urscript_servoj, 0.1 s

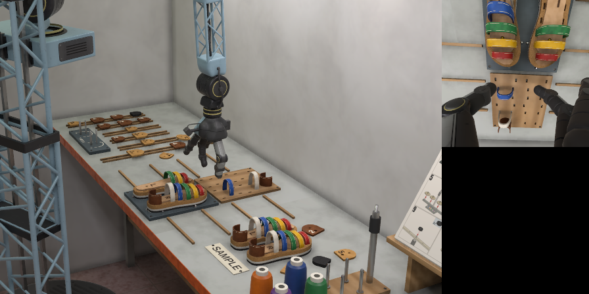R joints 57 63 3 114 -35 5 -86, 366 -432 104, -1 1 -100, 42 91 0, 77, tips 0 -51 175, 30 125 157, 0 49 178, -30 124 157. Torso joints 789. Base. Camera -1354 -1748 1020, 75 56 -36, 60 -80 1
servoj([0.9954, 1.0984, 0.0498, 1.9881, -0.6184, 0.0851, -1.4939])
rq_move(127)
set_thumb([0.000, -0.051, 0.175])
set_index([0.030, 0.125, 0.157])
set_middle([0.000, 0.049, 0.178])
set_ring([-0.030, 0.124, 0.157])
set_torso([0.789])
set_base([0.000, 0.000, 0.0000])

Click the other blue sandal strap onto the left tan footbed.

servoj([1.0453, 1.1557, 0.1041, 1.8603, -0.6302, 0.1647, -1.5196])
rq_move(126)
set_ring([-0.030, 0.125, 0.157])
